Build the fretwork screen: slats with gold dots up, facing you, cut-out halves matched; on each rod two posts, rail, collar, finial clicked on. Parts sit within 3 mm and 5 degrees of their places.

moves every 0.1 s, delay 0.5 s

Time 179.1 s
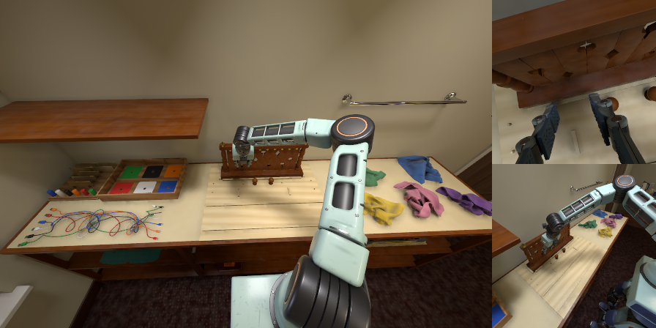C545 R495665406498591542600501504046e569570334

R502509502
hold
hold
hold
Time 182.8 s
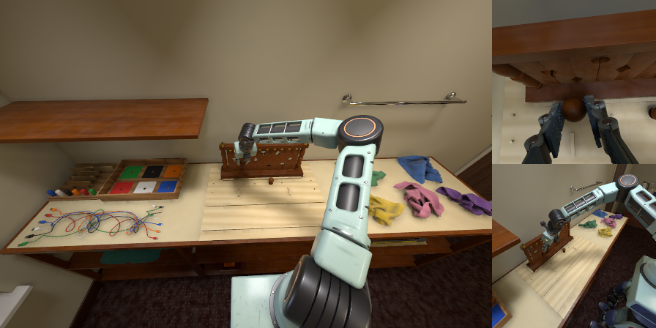C545 R487654410489590541597500525031e565565334

R479475511
R486484514
R493494510
hold
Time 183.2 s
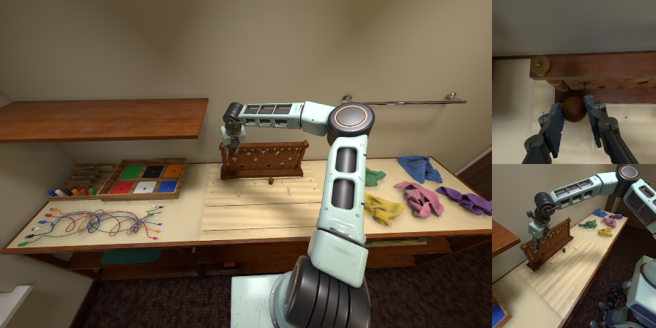C545 R473635411487591541596500529031e555558335

hold
hold
R497500513
R493499525
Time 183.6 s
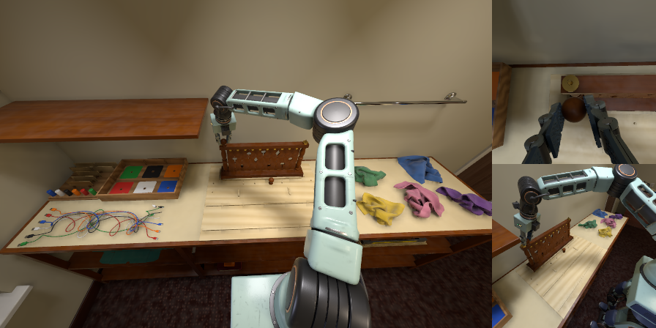C545 R466627416487591541596500529031e548557337

R492500525
R494500518
R497501509
R499503503
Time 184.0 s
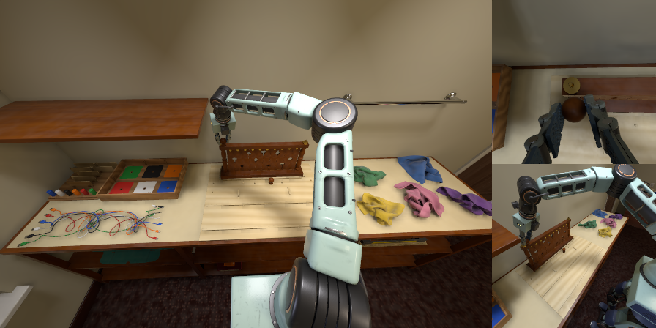C545 R466627418487590541596500529031e546558338

R500504500
R500504500
R500505500
R500506500
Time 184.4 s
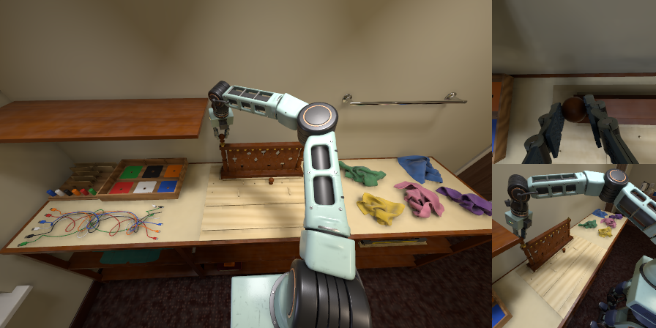C545 R464627426487590541596500529031e540562340

hold
hold
hold
R500503500
